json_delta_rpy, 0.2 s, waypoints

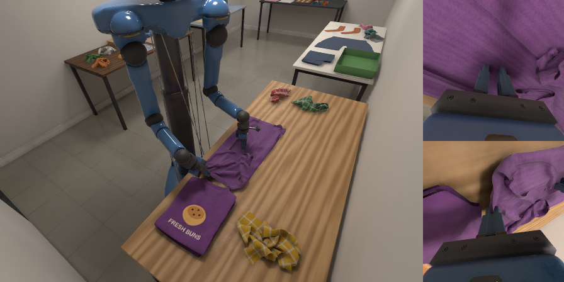R 440 -57 849, 6 52 -85, -49 76 43, 4. L 330 262 815, 7 5 -100, 75 -66 2, 22. Base. Camera 1127 -357 1798, -66 32 -68, 47 88 -4

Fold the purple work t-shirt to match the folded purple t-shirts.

{"right": {"position": {"x": -0.5, "y": -0.1, "z": -2.7}, "rotation": {"roll": -0.2, "pitch": 0.1, "yaw": 0.0}, "grip": 0.07}, "left": {"position": {"x": 0.0, "y": 0.0, "z": -3.2}, "rotation": {"roll": -0.2, "pitch": -0.2, "yaw": 0.0}}}
